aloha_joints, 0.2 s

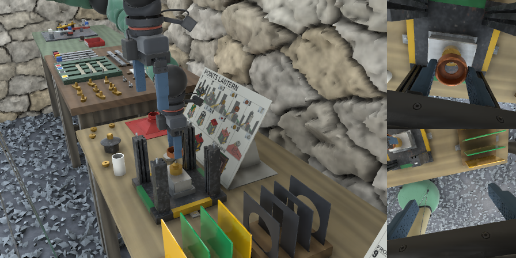R joints 17 106 -35 130 91 -68 33, 482 -561 409, 0 0 -100, 0 -100 0, 110. L joints 75 -10 -110 77 -101 70 -96, 609 -365 150, 0 0 -100, -12 -99 0, 45. Torso joints 884. Camera 250 -1220 660, 40 81 -43, 89 -46 -4
[1.315, -0.180, -1.917, 1.339, -1.767, 1.222, -1.667, 0.41, 0.301, 1.843, -0.604, 2.261, 1.586, -1.181, 0.568, 1.00, 0.884]

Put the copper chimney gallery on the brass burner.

[1.303, -0.183, -1.925, 1.327, -1.774, 1.214, -1.671, 0.32, 0.301, 1.843, -0.605, 2.260, 1.586, -1.180, 0.567, 1.00, 0.884]
